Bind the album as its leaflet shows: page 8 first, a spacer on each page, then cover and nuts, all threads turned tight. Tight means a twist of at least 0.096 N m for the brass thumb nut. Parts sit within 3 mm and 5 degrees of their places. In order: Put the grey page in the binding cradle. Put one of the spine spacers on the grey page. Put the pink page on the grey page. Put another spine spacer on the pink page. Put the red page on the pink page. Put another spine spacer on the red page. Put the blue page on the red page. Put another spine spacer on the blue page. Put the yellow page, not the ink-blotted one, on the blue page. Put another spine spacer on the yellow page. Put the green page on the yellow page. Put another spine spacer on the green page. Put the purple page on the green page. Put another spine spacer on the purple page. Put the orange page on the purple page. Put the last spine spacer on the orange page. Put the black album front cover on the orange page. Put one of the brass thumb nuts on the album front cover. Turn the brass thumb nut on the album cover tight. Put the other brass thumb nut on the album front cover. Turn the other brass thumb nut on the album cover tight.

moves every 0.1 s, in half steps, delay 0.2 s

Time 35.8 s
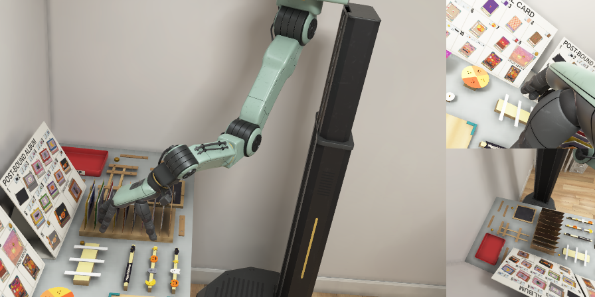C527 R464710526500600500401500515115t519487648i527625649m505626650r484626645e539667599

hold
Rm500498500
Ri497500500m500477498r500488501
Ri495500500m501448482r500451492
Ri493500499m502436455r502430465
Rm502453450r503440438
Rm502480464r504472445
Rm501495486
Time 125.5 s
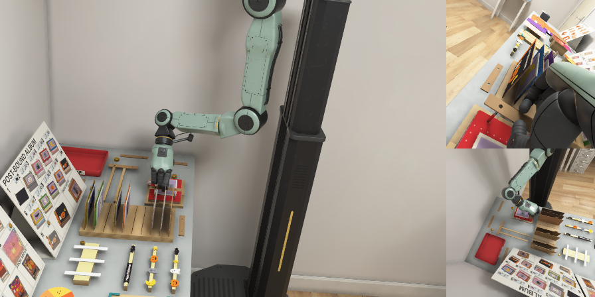C527 R480751644502599488499488401006t523538629i524572631m508554576r486551568e548671650

R500506500500498500500
R500502498
R501502496500498500500
R501502494
R499502496500498500500
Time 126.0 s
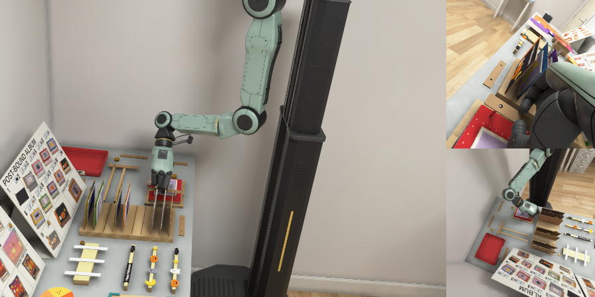C527 R479753645501599488500488401006t523538629i524572631m508554576r486551568e548671650

R500502498
R500504500
R501504502
R500502502500502500500
hold
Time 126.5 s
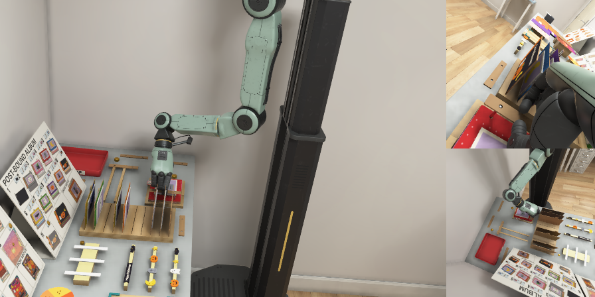C527 R479754644502599488502488401006t523538629i524572631m508554576r486551568e547671650

hold
hold
R502504500
R502510500
R500512500
R500510500
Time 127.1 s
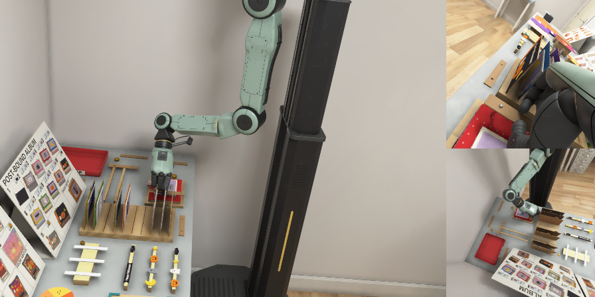C527 R480755644502599488501488401006t523538629i524572631m508554576r486551568e547671650

R500510500
R500510500
R500510500
R500508500
R500506500t500506498i501493497
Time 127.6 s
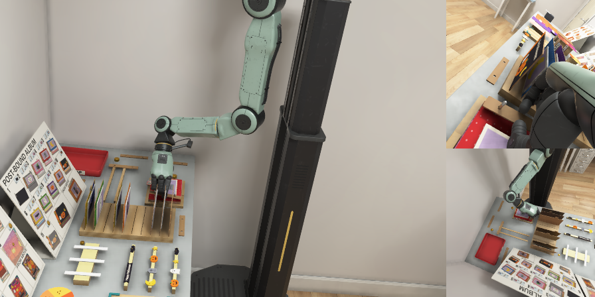C527 R480758644502599488501488401006t523538629i524572631m508554576r486551568e546671651

hold
hold
hold
R498498500499500496500
R498496500501500490500
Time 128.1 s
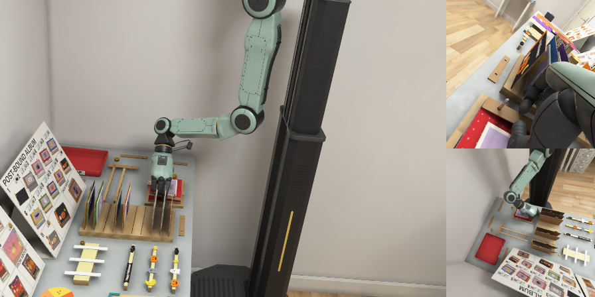C527 R480759644502599488501488401006t522538629i524571631m508554576r486551568e546671651

R498496501502498486500
R498496500500498485500
R498496500500500485500
R498498500500500485500
R498500500500500492500
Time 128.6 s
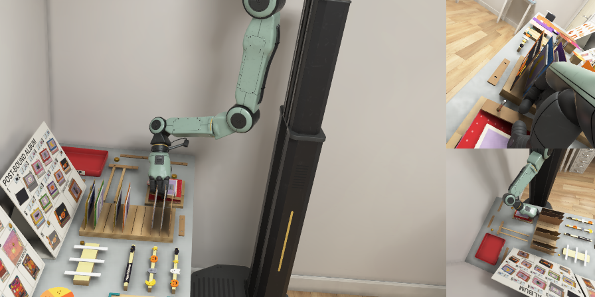C527 R479758644512599488500488401006t522538629i524571631m508554576r486551568e540671653

R500502500
hold
hold
hold
R498500501500500494500
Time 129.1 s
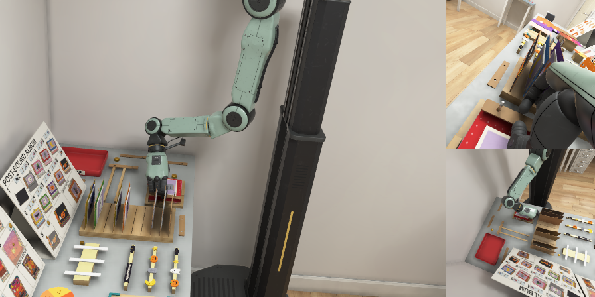C527 R480758644517598489500488401006t522537629i524571631m508554576r486551568e538671654

R498498501501500490500
R498498500501500488500
R498498500501502490500
R500500500500502494500
R500502500
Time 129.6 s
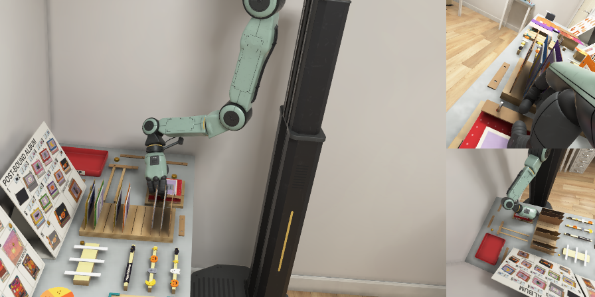C527 R480758644524596489498489401006t522537629i524571631m508554576r486551568e534671655

hold
hold
R500502500
hold
Rt501505498i501496498
Rt500502499i500499499
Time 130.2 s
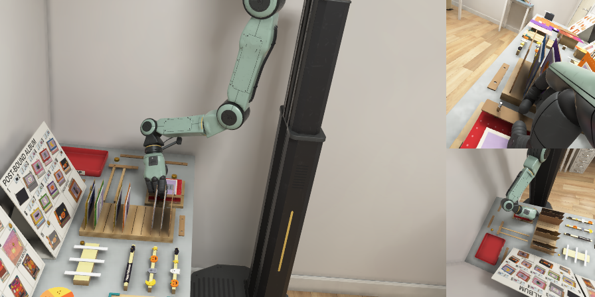C527 R480758644526596488498489401006t522537629i524571631m508554576r486551568e533671655

Rt500499500i500501500
R500502500
R500500500t500498500i500501500
R500484502t500497500i499505500m500499504r500499504
R499466504t500498500m500498508r500499506
